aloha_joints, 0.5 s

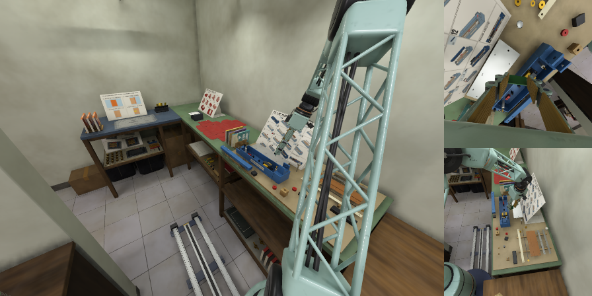R joints 56 34 96 20 59 -97, 532 -566 149, 18 27 -95, -50 85 15, 55. Torso joints 46. Base. Camera 56 162 648, 72 -45 -53, -53 -85 0
[0.978, 0.595, 1.673, 0.351, 1.030, -1.690, 0.31, 0.046, 0.000, 0.000, 0.000]

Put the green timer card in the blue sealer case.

[0.911, 0.637, 1.604, 0.314, 1.091, -1.987, 0.26, 0.046, 0.000, 0.000, 0.000]
